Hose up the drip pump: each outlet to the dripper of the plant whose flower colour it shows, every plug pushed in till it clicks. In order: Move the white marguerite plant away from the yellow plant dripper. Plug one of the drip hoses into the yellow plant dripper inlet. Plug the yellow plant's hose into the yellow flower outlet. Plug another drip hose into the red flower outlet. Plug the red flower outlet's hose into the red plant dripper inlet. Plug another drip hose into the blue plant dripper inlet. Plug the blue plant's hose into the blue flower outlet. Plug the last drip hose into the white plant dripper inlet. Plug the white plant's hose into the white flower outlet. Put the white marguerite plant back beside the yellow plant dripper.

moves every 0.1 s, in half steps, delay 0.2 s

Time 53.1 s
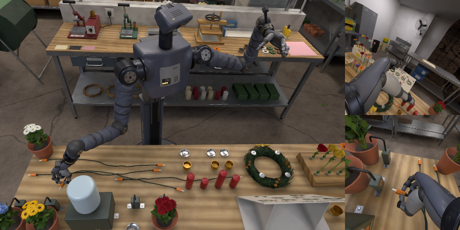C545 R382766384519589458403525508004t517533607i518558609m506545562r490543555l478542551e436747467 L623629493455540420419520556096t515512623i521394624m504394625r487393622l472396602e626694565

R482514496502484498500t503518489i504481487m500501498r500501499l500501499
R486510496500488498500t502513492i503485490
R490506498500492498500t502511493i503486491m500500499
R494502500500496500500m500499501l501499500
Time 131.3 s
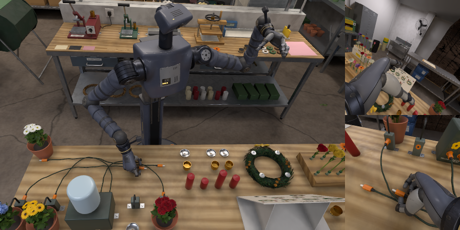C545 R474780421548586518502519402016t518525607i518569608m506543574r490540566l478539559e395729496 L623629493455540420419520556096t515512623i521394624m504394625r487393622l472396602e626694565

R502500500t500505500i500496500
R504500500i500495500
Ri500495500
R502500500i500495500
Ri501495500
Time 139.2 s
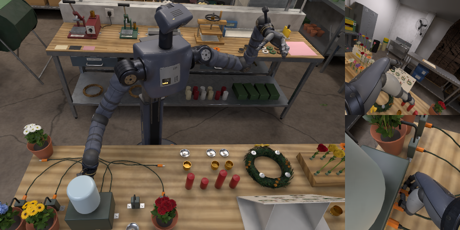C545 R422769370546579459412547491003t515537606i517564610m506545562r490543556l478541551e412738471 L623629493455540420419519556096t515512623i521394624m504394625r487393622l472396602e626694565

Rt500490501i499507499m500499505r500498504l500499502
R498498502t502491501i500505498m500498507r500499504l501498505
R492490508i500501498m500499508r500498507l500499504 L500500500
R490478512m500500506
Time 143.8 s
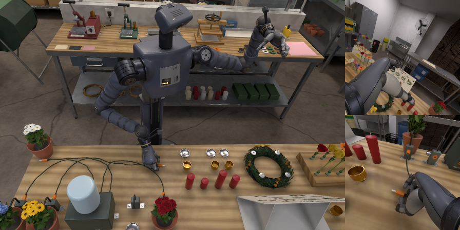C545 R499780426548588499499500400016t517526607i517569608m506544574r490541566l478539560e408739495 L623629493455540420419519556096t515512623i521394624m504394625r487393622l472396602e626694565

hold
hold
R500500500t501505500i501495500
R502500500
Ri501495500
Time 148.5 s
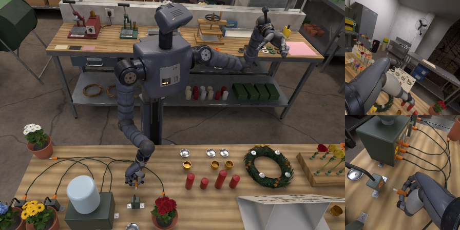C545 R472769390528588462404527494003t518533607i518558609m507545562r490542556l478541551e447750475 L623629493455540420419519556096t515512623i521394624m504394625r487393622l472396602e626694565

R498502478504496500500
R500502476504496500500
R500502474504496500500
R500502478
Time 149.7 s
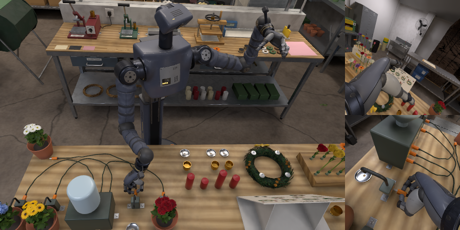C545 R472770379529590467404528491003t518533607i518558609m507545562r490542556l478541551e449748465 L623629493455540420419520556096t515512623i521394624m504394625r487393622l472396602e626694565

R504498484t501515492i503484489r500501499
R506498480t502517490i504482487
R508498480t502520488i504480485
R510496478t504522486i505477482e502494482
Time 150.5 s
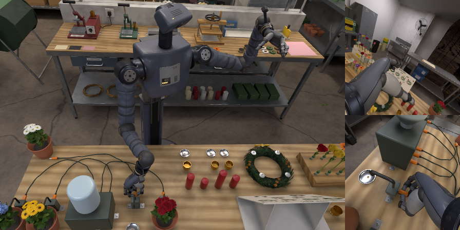C545 R473770375528590467404527492002t515535606i518559609m507545562r490543556l478541551e451746461 L622629494455540420419520556096t515512623i521394624m504394625r487393622l472396602e626694565

R516496480
R518496478 L504502494
R518494478
R518494476
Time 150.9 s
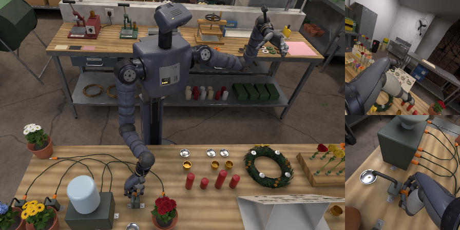C545 R474770375528590467404527493001t514537605i518561609m507545562r490543556l478541551e452746460 L622629494455540420419520556096t515512623i521394624m504394625r487393622l472396602e626694565

hold
hold
hold
R508498490t505516490i505476486
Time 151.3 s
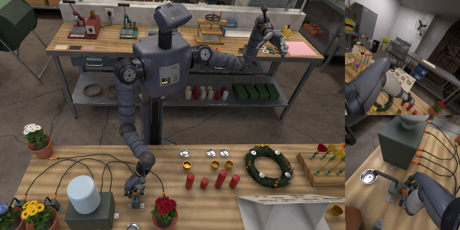C545 R474770374528590467404527493001t514538605i518563609m507545562r490543556l478541551e452746460 L622629495455540420419520556096t515512623i521394624m504394625r487393622l472396602e626694565

R502500500t502506497i502491497
R500500500t500499500i500501500
R502500500t499498499i500502500 L504502496
Rt499497500i499504500
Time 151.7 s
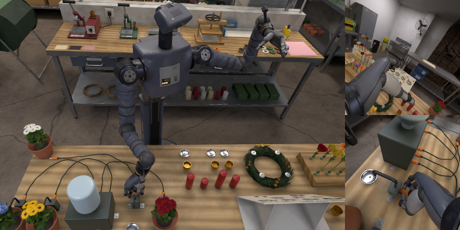C545 R474769375529590467404528492002t514537605i518563609m507545562r490543556l478541551e451747461 L623629494455540420419520556096t515512623i521394624m504394625r487393622l472396602e626694565

Rt499495501i499504500
R500502498t501490502i499507499m500499505r500500503l500500503
R498498500t502491502m500499506r500499504l500499503 L500500498
R494486504t503494501i500501499m500501507r500498507l501498506
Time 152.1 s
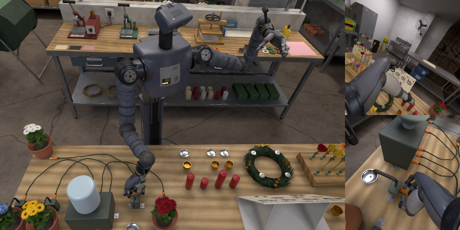C545 R474770375529590467404528491012t514530606i517569609m507544565r490542557l478541552e451747461 L623629493455540420419519556096t515512623i521394624m504394625r487393622l472396602e626694565

R490474510500502500500m500500506r500499504l500499504 L498500502
R478468518500506500500m500500505r500501504l500500503
R462466526498512502500m500499504r500500502l500500502
R442468534498520504500i500499500r500500502e474504516
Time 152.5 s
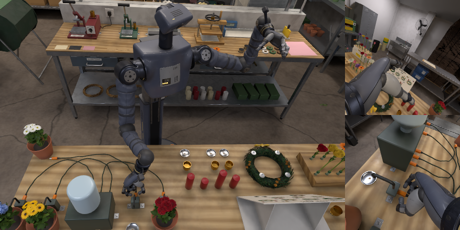C545 R470764377528590466404527494016t516526607i517569608m507544572r490542563l478540557e450747462 L623629493455540420419520556096t515512623i521394624m504394625r487393622l472396602e626694565

R428472539496528504500
R418476541496534504500r500499501l501500501e502512536
R412478543496536506500r500499501e536514542
R412482545498538506500e544512542
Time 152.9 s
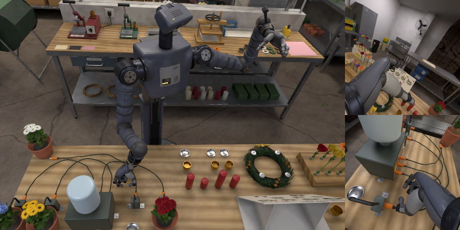C545 R456759384519589459404525511015t516526607i517568608m507544574r490541565l478540558e447748467 L623629493455540420419520556096t515512623i521394624m504394625r487393622l472396602e626694565

R412486547498538508500r500500501l500499501e532508534
R410492545498536508500e516506530
R406498545498536508500e504504526
R406500545498538508500e496502520 L498498500
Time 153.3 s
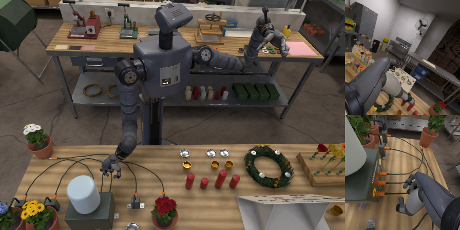C545 R434755395501589454410521539015t516526607i517568608m507544574r490540566l479539560e453750475 L623629493455540420419519556096t515512623i521394624m504394625r487393622l472396602e626694565

R408500545498538508500e492502516
R410500545500538508500e490502510
R410502545500536508500
R408500545500536508500
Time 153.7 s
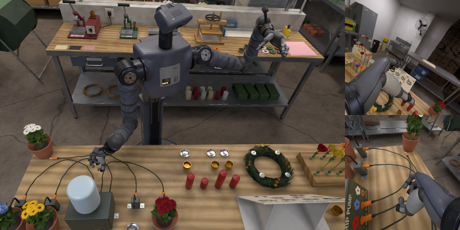C545 R416755404486588455421518559015t516526607i517568608m507544574r490541566l478539560e452751479 L623629493455540420419520556096t515512623i521394624m504394625r487393622l472396602e626694565

R406500545500538508500
R408504543502538506500
R410508543502536506500
R412518543502536508500
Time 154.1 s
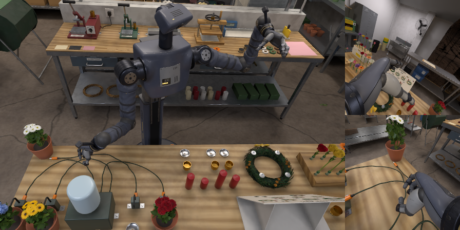C545 R395756414470587461440514578015t516526607i517568608m507544574r490541566l478539560e448751479 L623629493455540420419520556096t515512623i521394624m504394625r487393622l472396602e626694565

R416526541502536508500e474496498
R422530537502534506500e472496496
R428532533502530506500
R438530530504526506500
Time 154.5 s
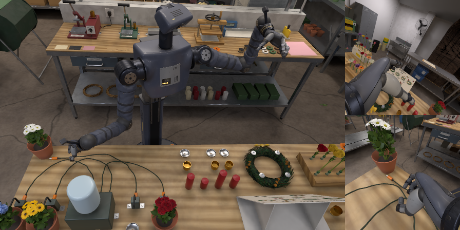C545 R375762425456585473464510593015t516526607i517568608m507544574r490541566l478539560e442750478 L623629493455540420419520556096t515512623i521394624m504394625r487393622l472396602e626694565

R448526526504524504500
R456520522502520504500
R464516518500516504500
R472512514500512502500
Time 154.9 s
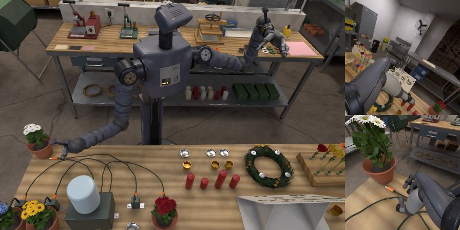C545 R364767430450585482478508597015t516526607i517568608m507544574r490541566l478539560e438749475 L623629493455540420419519556096t515512623i521394624m504394625r487393622l472396602e626694565

R480510510502508500500
hold
R498500502
hold
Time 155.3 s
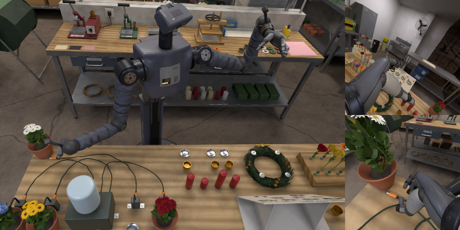C545 R360769432448584486484507599015t516526607i517568608m507544574r490541566l478539560e437749474 L623629493455540420419520556096t515512623i521394624m504394625r487393622l472396602e626694565

hold
hold
R494512498500502500500
R486524494
R480532492500502500500
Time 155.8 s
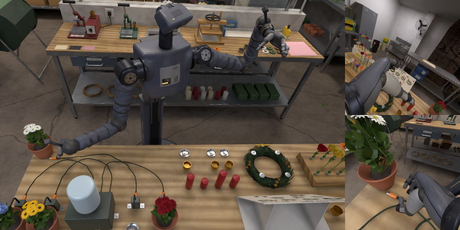C545 R360769432448584486484507599015t516526607i517568608m507544574r490541566l478539560e436749474 L623629493455540420419520556096t515512623i521394624m504394625r487393622l472396602e626694565

R478536492500504500500
R480534494e506496478
R484528496e508498480
R490522496
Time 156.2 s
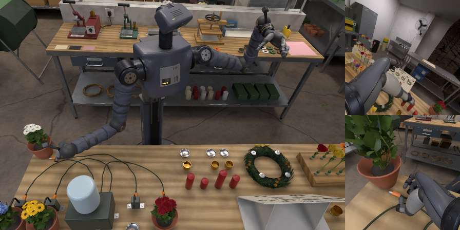C545 R355776431448584487487507599015t516526607i517568608m507544574r490541566l478539560e436748471 L623629493455540420419520556096t515512623i521394624m504394625r487393622l472396602e626694565

R492514498
R494506500
hold
hold
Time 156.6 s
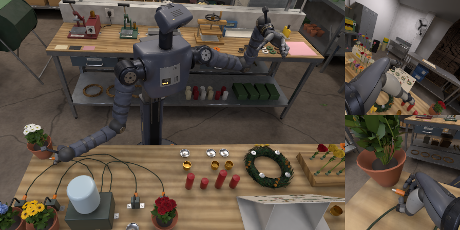C545 R353780430448584487487507599015t516526607i517568608m507544574r490541566l478539560e436748469 L623629493455540420419519556096t515512623i521394624m504394625r487393622l472396602e626694565

hold
R500500498t501505500i501495500
R498500498
Ri501495500
Ri500495500
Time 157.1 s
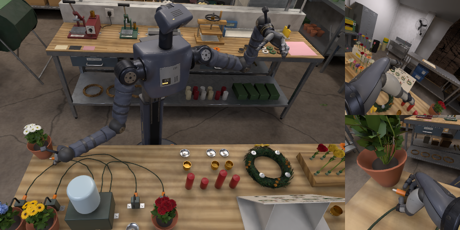C545 R353780430448584487487507599010t517529607i518565608m507544574r490541566l478539560e436747469 L623629493455540420419520556096t515512623i521394624m504394625r487393622l472396602e626694565

Ri500495500
Rt500501500i500495500
Rt500503500i501495500
R500498500t500504500i501495500
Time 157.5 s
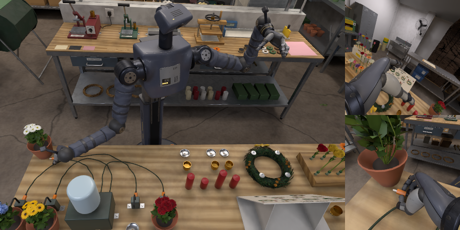C545 R353780430448584487487507599006t517531607i518560608m507544574r490541566l478539560e436747469 L623629493455540420419520556096t515512623i521394624m504394625r487393622l472396602e626694565

R502488500t501504497i501495497
R506476500498498500500t502514492i503487491m500500498r500500498l501501498
R512464500498492498500t503523485i505479483m500500497r500500497
R518456500496484498500t503524484i506478482m500500497l501500497
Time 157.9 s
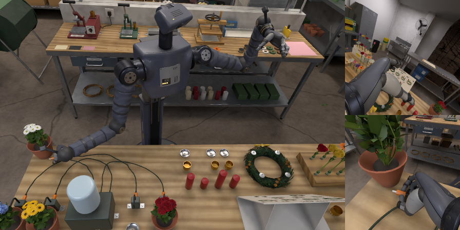C545 R354777430448584486486508599004t518532607i518558608m507544573r490541565l479539559e436748469 L623629493455540420419520556096t515512623i521394624m504394625r487393622l472396602e626694565

R524450498494476496500t502522487i505479486m500500497r500500497l501500497
R530446496492472494500t501518490i504483489m500500497r500500497
R532444494492468494500t501513493i503486492m500500497l500500498e506506532
R536446490492466494500m500500497r500500497l500500498e504506532
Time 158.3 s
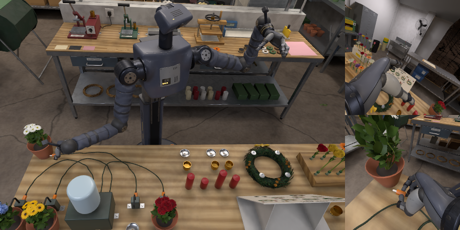C545 R360765429455585473468513594003t518533607i518558609m507544569r490540561l479539556e439749474 L623629493455540420419520556096t515512623i521394624m504394625r487393622l472396602e626694565

R540452484492464492500t501515491i503485490m500500497l500500498e506504526
R544462478492464492500t501513492i503486491m500500497r500501497l500501498
R548472472492464492500m500500497r500501497l500501498
R552480466494464490500l500501498
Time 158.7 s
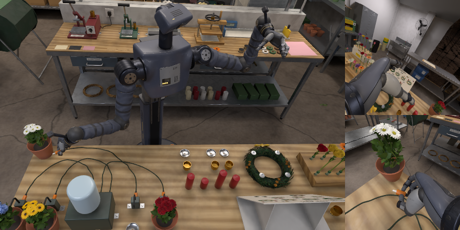C545 R368757425467585459448520583003t518533607i519558609m507544566r490540559l479540553e440750479 L623629493455540420419520556096t515512623i521394624m504394625r487393622l472396602e626694565

R556486462494464490500m500501498r500501498
R556490458494464490500e508502504
R556492458496464490500r499501499l500501499e504502502
R556492458496464490500e502500496
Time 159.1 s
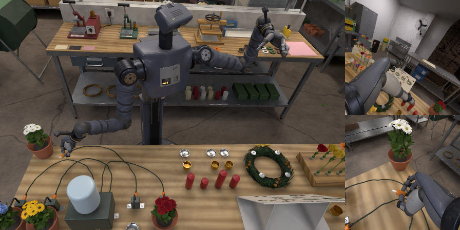C545 R380753417485585449430527566004t518533607i519558609m507545563r490542556l478541552e443751481 L623629493455540420419519556096t515512623i521394624m504394625r487393622l472396602e626694565

R554494458496464488500
R552500456498462488500
R546510454498462488500
R540522454498464488500
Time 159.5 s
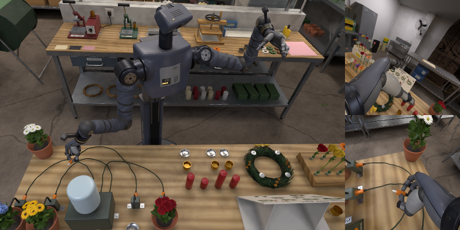C545 R394752406509584446416535541004t518533607i519558609m507545563r490542556l478542551e444751479 L623629493455540420419519556096t515512623i521394624m504394625r487393622l472396602e626694565

R534532452498466488500
R530538452500466488500t501515492i503485490r500501500e490498494
R526538454500466490500t501517490i503482488
R524536458500468492500t501520488i504480486
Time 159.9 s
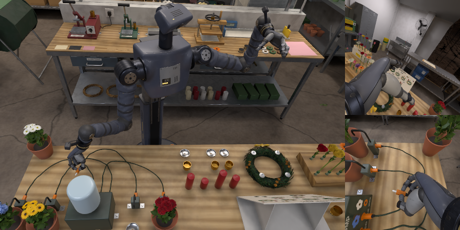C545 R403759396530582451412543518004t518533607i518558609m507545563r490542556l478542551e443750477 L623629493455540420419519556096t515512623i521394624m504394625r487393622l472396602e626694565

R522532464502474492500t502522486i505478484
R518528468502478492500t502525483i505476481
R514522474500480494500t503524484
R512518478500484496500t502520487i504480485m500501498r500501499l500501499
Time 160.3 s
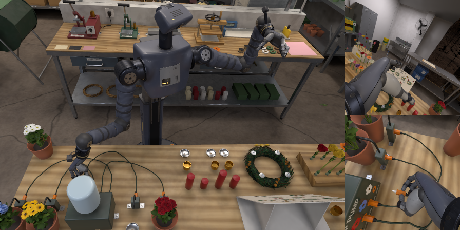C545 R407766389542580458412548503004t518533607i519558609m507545563r490543556l478542551e441750475 L623629493455540420419520556096t515512623i521394624m504394625r487393622l472396602e626694565

R508514484500488496500t501516491i503484489r500501498e484496496
R506510488502492498500t501513493i503486491r500501499e478496500
Re484498502
Rm500500501l501500501
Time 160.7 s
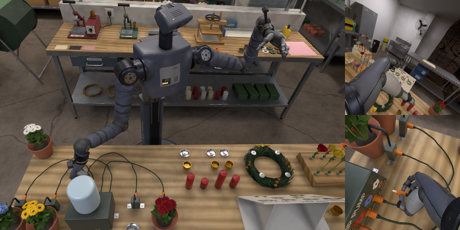C545 R409769386548579463414550495004t518533607i518558609m507546561r490544555l478543550e438749474 L623629493455540420419519556096t515512623i521394624m504394625r487393622l472396602e626694565

R500500500
hold
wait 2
R500500494494502502500e498500508
R500500488488502504500e496502514
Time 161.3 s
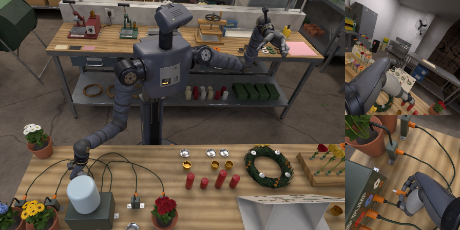C545 R410769385548580463414550495004t518533607i518558609m507546562r490544555l478543551e437749474 L623629493455540420419519556096t515512623i521394624m504394625r487393622l472396602e626694565

R498500482486504506500e494502516
R498500480486506506500e494500512
R498502478488506506500e492500510
R500502480490504504500e492500504
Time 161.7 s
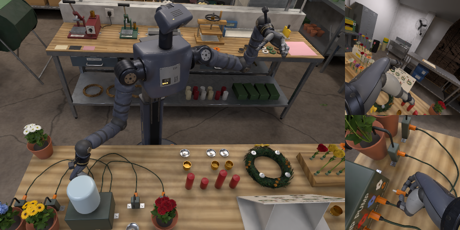C545 R409769382545578456412547493004t518533607i518558609m507546562r490544555l478543551e436749477 L623629493455540420419520556096t515512623i521394624m504394625r487393622l472396602e626694565

R500500482e494498496
R500500484
R500500486
R502500488
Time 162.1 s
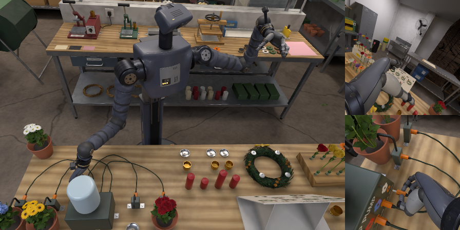C545 R409769378542576451411544492004t518533607i518558609m507546562r490544555l478543551e435749476 L623629493455540420419520556096t515512623i521394624m504394625r487393622l472396602e626694565

R502500488
R502500488
R502498486
R502498484
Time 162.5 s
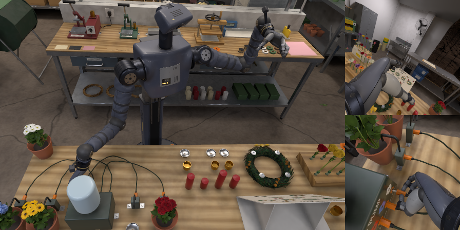C545 R409769375542576451411544492004t518533607i518558609m507546562r490544555l478543551e435748474 L623629493455540420419520556096t515512623i521394624m504394625r487393622l472396602e626694565

R504496484t501516491i504483489m500499501r500499500l500499500
R508496482t501518489i504481487
R508496482t502521487i505479484
R510496478t503523485i506477481 L502500498
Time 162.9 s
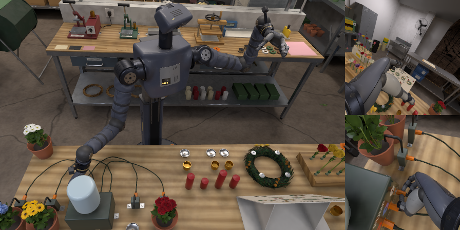C545 R410769373542576451411544493004t517533607i518558609m507545563r490543555l478542551e435748471 L623629494455540420419520556096t515512623i521394624m504394625r487393622l472396602e626694565

R512494478t504525484i506475479
R512494478t506525483i507473477
R514492480t507524484i507473478
R514492482
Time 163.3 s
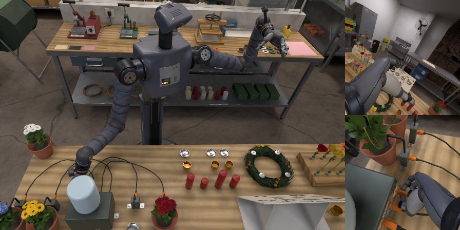C545 R410769371542577451411544494003t514535606i518559609m507545563r490543555l478542550e435747469 L622629494455540420419520556096t515512623i521394624m504394625r487393622l472396602e626694565

R514490482
R516490482t507524483
R518488480
hold
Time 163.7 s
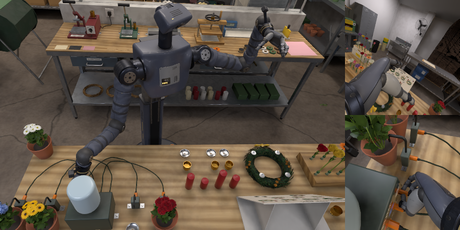C545 R411769370541577451411544494002t514536605i518560610m507545563r490543555l478542550e436747469 L622629494455540420419520556096t515512623i521394624m504394625r487393622l472396602e626694565

L506504496
R516490480
hold
R516490480496496500500
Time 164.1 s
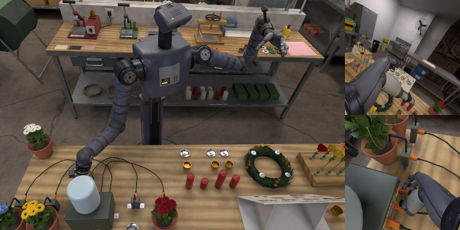C545 R411769370541577451411544495001t513538605i518562609m507545563r490543555l478542550e436747468 L622629494455540420419520556096t515512623i521394624m504394625r487393622l472396602e626694565

hold
R514488480e538500478
Re578500463
Re594494453
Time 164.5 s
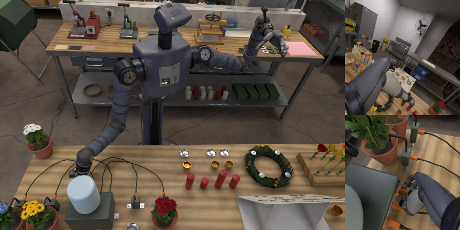C545 R411769370541577451411544494001t513538605i518563609m507545563r490543555l478542550e439748467 L622629494455540420419520556096t515512623i521394624m504394625r487393622l472396602e626694565

R514488480e594486449 L508504492
Re592476445
Re588468443
Re582460441
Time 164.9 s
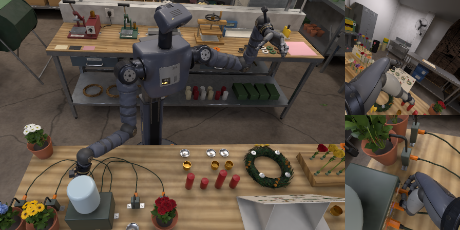C545 R411769370542577451411545494001t513538605i517563609m507545563r490543555l478542550e458746458 L622629494455540420419520556096t515512623i521394624m504394625r487393622l472396602e626694565

Re576452441
Re570444439
Re564438436
Re558432436
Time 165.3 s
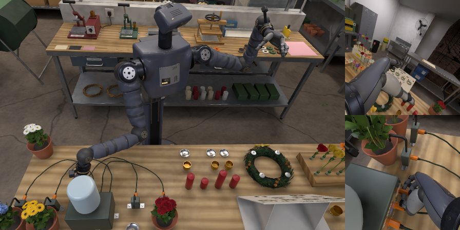C545 R411769370542577451411545494001t513538605i517563609m507545563r490543555l478542550e474737447 L622629494455540420419520556096t515512623i521394624m504394625r487393622l472396602e626694565

Re550426438
Re542420438
Re534416440
Re524412442
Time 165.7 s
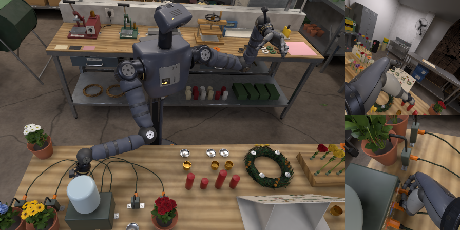C545 R411769370541577451411545494001t513538605i517563609m507545563r490543555l478542550e484722435 L622629494455540420419520556096t515512623i521394624m504394625r487393622l472396602e626694565

Re516408444
Re508406446
Re498404448 L504502498
Re490402452
